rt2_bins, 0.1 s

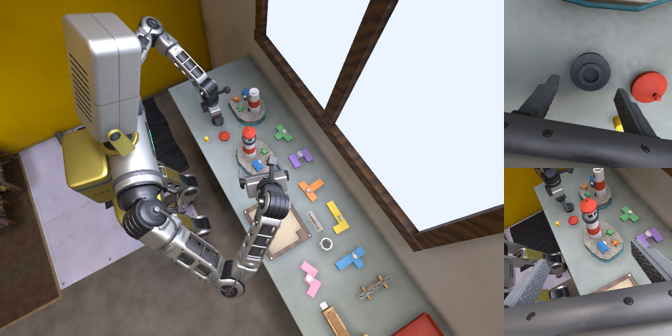R 391 -166 360, 10 73 -67, 99 -14 0, 110. L 338 266 46, 0 0 -100, 7 -100 0, 75. Base. Camera 253 -471 1175, 13 36 -92, 94 -34 0

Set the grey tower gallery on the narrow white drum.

0 128 128 128 128 128 128 0 131 128 120 128 128 128 82 128 128 128
